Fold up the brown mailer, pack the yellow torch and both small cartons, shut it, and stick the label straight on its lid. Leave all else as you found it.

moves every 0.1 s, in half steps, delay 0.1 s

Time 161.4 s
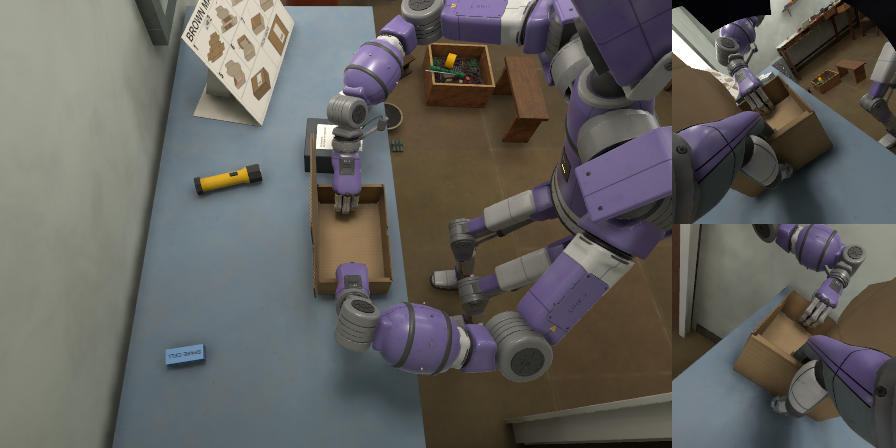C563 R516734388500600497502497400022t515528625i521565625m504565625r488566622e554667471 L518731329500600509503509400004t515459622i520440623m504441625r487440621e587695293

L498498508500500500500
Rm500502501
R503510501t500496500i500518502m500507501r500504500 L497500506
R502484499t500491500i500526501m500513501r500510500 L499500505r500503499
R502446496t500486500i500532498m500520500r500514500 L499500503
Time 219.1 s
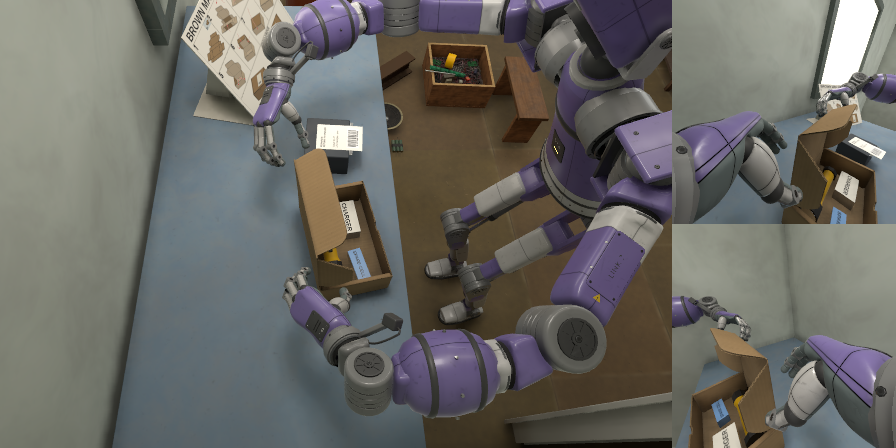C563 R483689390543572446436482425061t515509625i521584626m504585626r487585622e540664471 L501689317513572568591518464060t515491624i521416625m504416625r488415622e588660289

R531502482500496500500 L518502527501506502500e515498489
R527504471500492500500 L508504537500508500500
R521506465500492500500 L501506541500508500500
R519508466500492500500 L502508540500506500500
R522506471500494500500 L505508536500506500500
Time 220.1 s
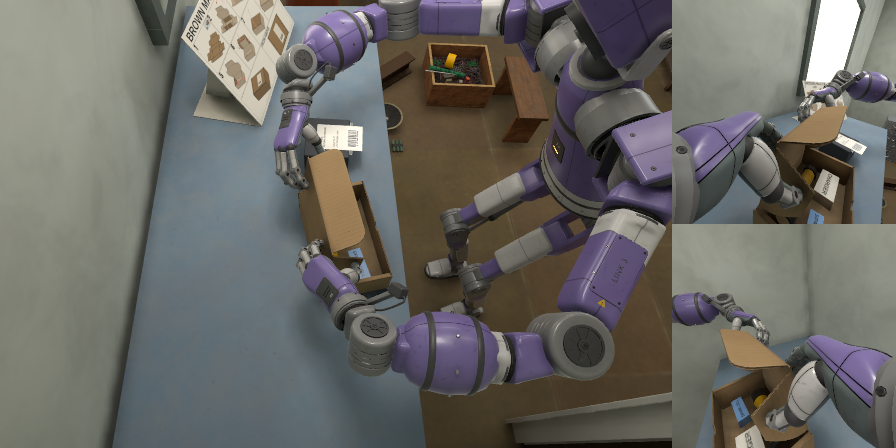C563 R496693379547572449443481420062t515508625i521584626m504585626r487584622e542667473 L508692333518572567588519456061t515492624i521415625m504416625r488415622e594663285

R538528510493500520500m500498500 L538528510496500521500
R537522511491500521500t500506499i500495499m500497499r500497500 L538528510496500525500
R524492518495500515500m500497499r500497500e520496542 L535532505497500527500i500502500
R511456524500502507500t501502500i500495500m500497500r500497500 L529532502497498527500
R515440514507512508500t501502500m500497500r500497500 L526534501496498525500t501499500i500504500e547510489
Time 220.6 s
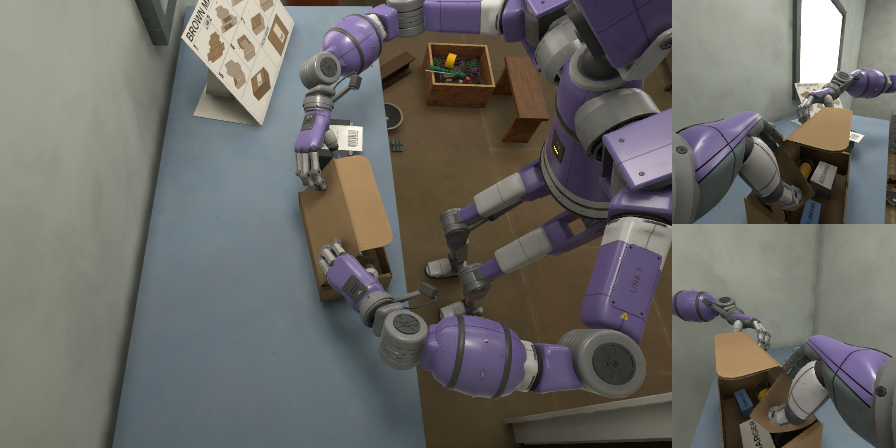C563 R504696381536576446447469421051t515515624i521580625m504581625r487578622e547670482 L516699335504576565583533456061t515491624i521413625m504416625r488415622e605667281

R529452497512522514500t500492500i500505500m500504500r500508500 L527534498495498524500
R537466481514528517500t500493500i500506500m500505500 L523532496494502522500i500506500
R540482473514528517500t500494500 L517530493491504521500
R542490469514528517500 L509522492i500507500
R539492468515528519500 L504510495496502505500t500501500
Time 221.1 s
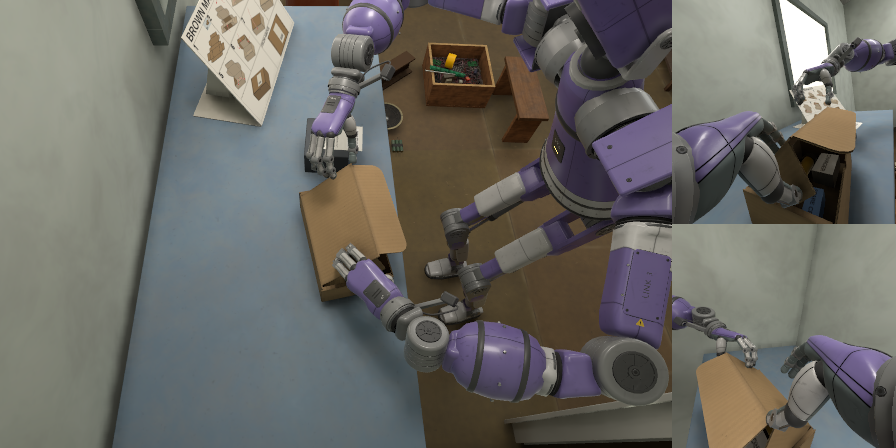C563 R510686380517584449436470429059t515510624i521584625m504584625r487584622e548656490 L521706334488578561574548454061t515490624i522413625m504416625r488415622e615670279

R540492465515532519500 Li499507500
R537492465514534520500 Li499507500
R537492465515534522500 Li499508500
R537492465516532521500
R539492464516532521500
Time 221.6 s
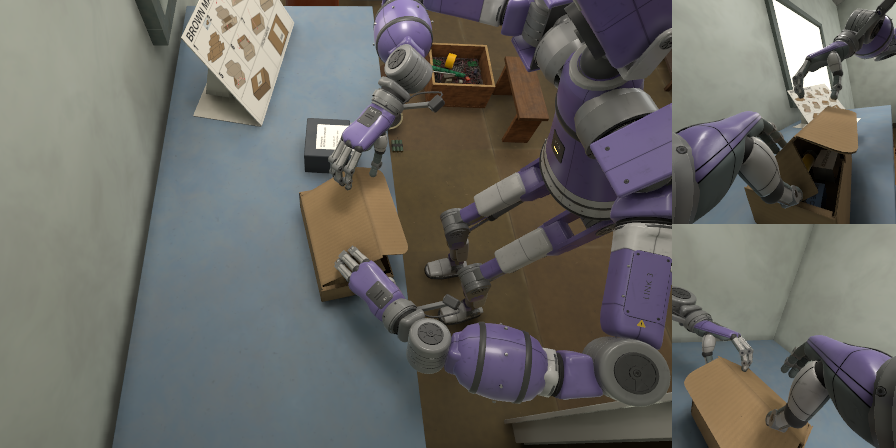C563 R519685372490591460424467443060t515509624i521584625m504584625r487585622e543656481 L521707334486579560573549452061t515491624i521414625m504416625r488415622e615670279

R539496464516530521500
R540506465515530519500
R540520465517530518500e482502377
R530540476512522514500e494514409 Li500507500
R517558490e503526457
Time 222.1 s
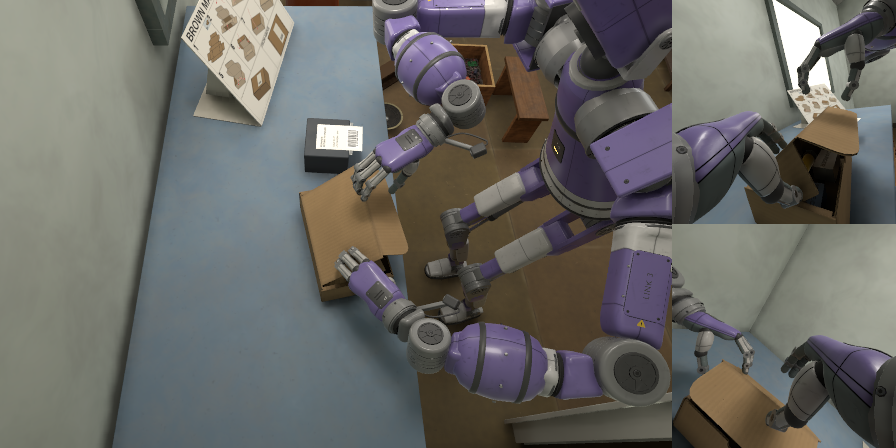C563 R528685364466592479417461460060t515509624i521584625m504584625r487585622e535657454 L521707334486579560573549452060t515491624i521416625m504416625r488415622e615670279

R505548501
R501522502
hold
Li499504500
hold
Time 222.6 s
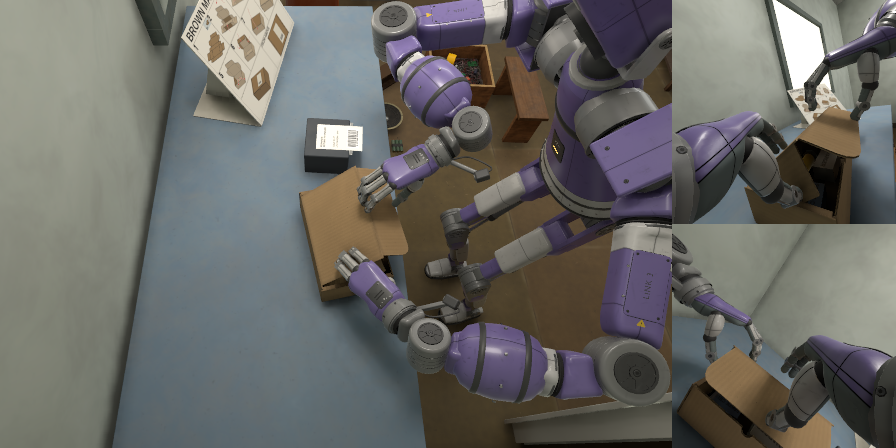C563 R530694363463591483417459463060t515509624i521584625m504584625r487585622e536661448 L521707334486579560573549452059t515491624i521417625m504416625r488415622e615670279

R500500500
R497504499 Li500504500
R494516497502502499500
R489526497499502503500 Li500503500
R492530498494502513500
R497528499490500519500t500501500 L490496494i500503500
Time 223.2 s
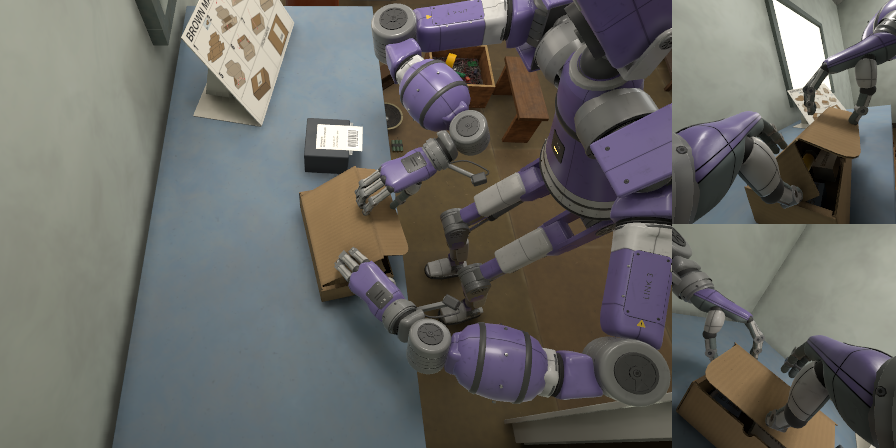C563 R529696362462591484417459463061t515509624i521584625m504584625r487585622e536662448 L521707334486579560573549452060t515491624i521417626m504416625r488415622e615670279

R500516500495500515500 L462484483495502503500
R500508500497500506500 L439478478490506506500i500499500
R497504499 L437486490480512509500i500497500
L448502509472518512500i500497500
R498502501499500503500 L454506517469520514500i500498500e440488521
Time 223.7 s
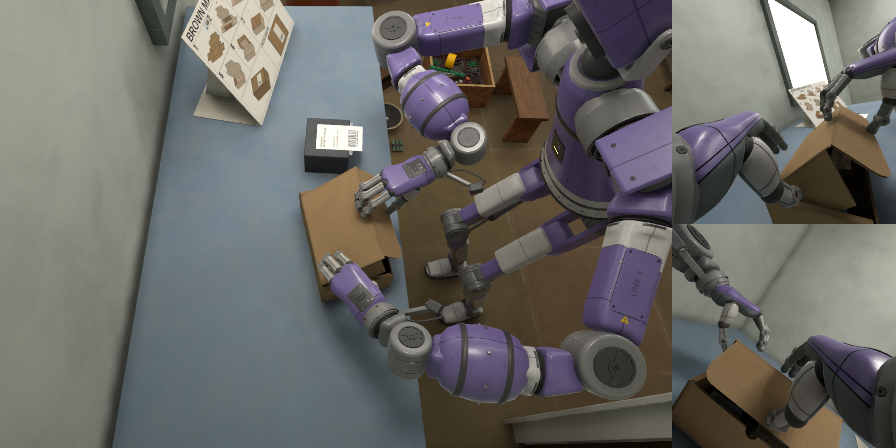C563 R528700362454586480421449466060t515509624i521584625m504584625r487585622e537666448 L511705331486584553567547443059t515491624i521417626m504416625r488415622e603671283

R498502501t501500500 L457508518469518514500
R497502499 L457508518469518514500
R497502499 L457510518469520514500
R497502499499498503500 L457510518470520515500
R497504499 L457510518470518515500
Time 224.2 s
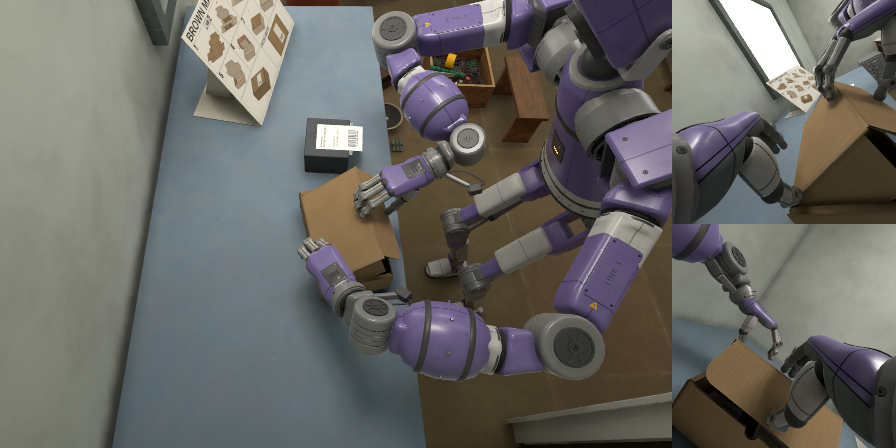C563 R528700362453586480421448466060t515509624i521584625m504584625r487585622e537666448 L500707334483593534552537423060t515491624i521416626m504416625r488415622e591669289

R497502499499500503500e500496500 L457510518469518514500
R497502499e499496498 L458512520469518514500
R497502499498500501500t500500501e500498500 L460520519469520514500
R497504499498500501500e500502500 L471536517473516513500
L486550512484510509500
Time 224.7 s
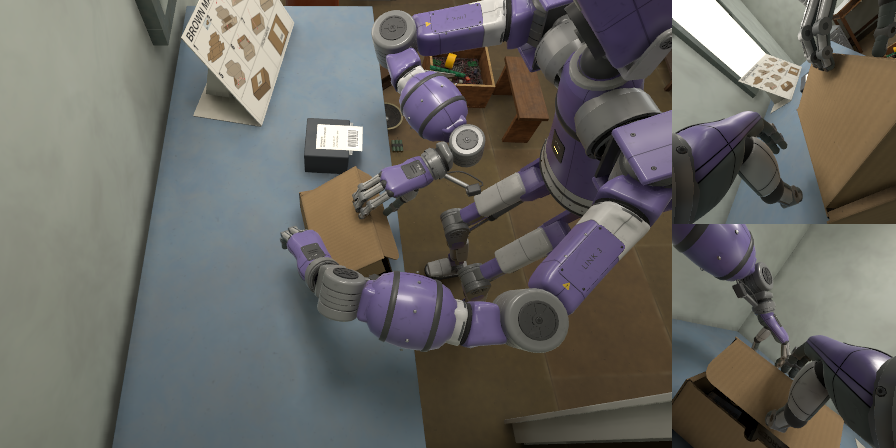C563 R527701362451585479423447466060t515509624i521584625m504584625r487585622e537666449 L490711338475596511533520408060t515491624i521416626m504416625r488415622e579666298

R493506500498500504500 L507558508493504504500
R481514495497500506500 L519552505
R468522493497500506500 L521534504
R464520490499500503500t500501499 L513516502
R468518493503502494500
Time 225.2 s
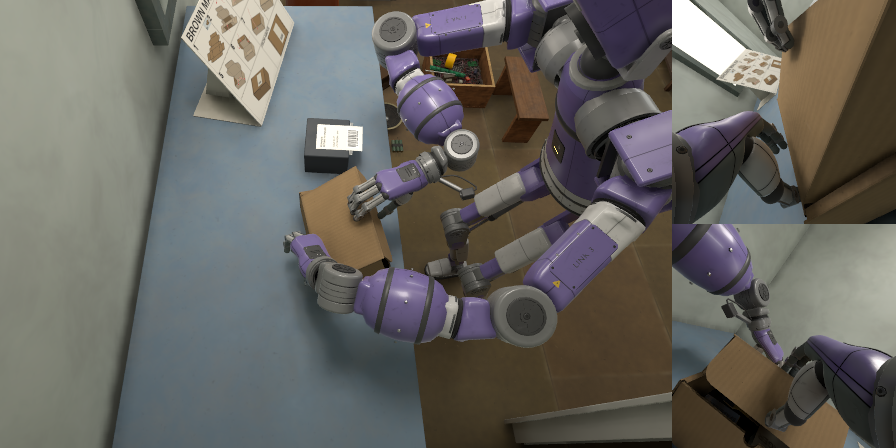C563 R524703361448583477424444467061t515509625i521584625m504584625r487585622e537667449 L490723340471596505528514405060t515491624i521416626m504416625r488415622e579671299

R481520495509504479500e497490495 L500502500
R494524497513506470500e496488493
R504526500513504470500e498494492
R510526501514502471500t500502500e499498494
R515522503514500469500t500504500e499496494
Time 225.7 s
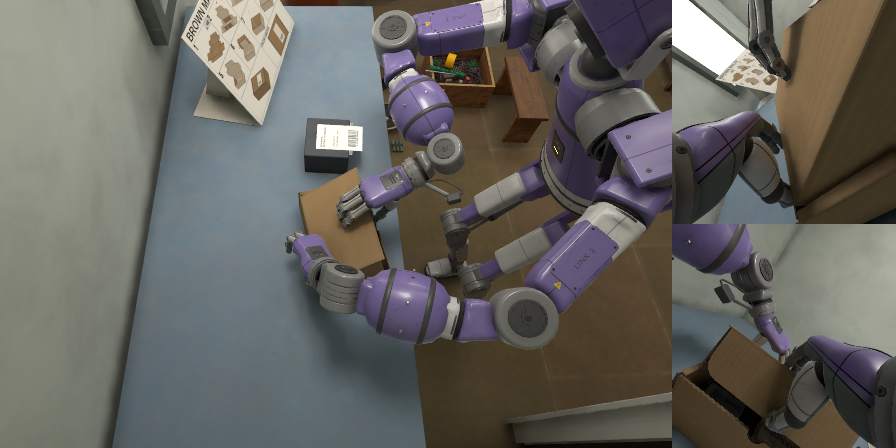C563 R521708360463592485415460466064t515507624i521586625m504585625r487585622e537666448 L491723341471596505528514405060t515491624i521416626m504416625r488415622e580671299

R518516503516500463500t499505500i500498500e499492494
R518516503516500460500t499502500i500497500e499492494
R515516503516500460500t500499500m500496500e499494491
R513518502516500460500m500495500e498494489
R510516501513500467500
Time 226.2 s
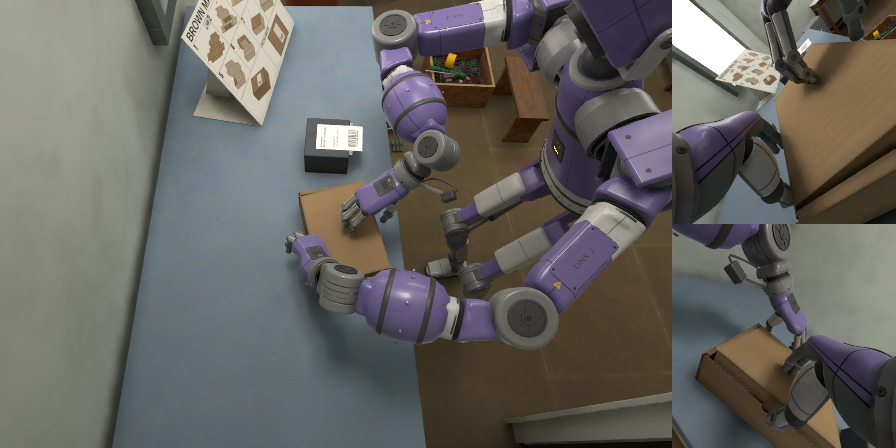C563 R526713361493600497407493463060t515510624i521584625m504587625r487585622e536664447 L491723341471596505528514405060t515491624i521416626m504416625r488415622e580671299

R504508500508500482500i500501500m500496500
R503504501
hold
Rm500501500
R499492503498500501500t500505500i500495500m500496500r500496500 L495490499t500495500i500504500m500504500r500504500
